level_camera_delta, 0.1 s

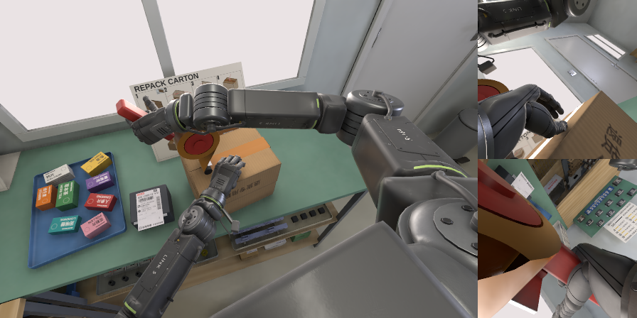R -225 368 385, -69 20 69, -60 37 -71, 16, tips -11 -6 99, 14 24 72, 4 23 68, -8 19 65, -17 28 69. L 2 542 370, 34 60 73, -27 80 -53, 12, tips 13 -28 104, 18 -53 106, 4 -53 105, -10 -54 102, -24 -54 92. Base. Head -26 53. Camera 1574, 0 80 60, 100 0 0

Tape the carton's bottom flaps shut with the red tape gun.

R495507501497500510485t504509503i499499500m500500496r500499493l505497494 L499504502500500500518t499518501i500499500m500499500r500500500l499499500 B500500500
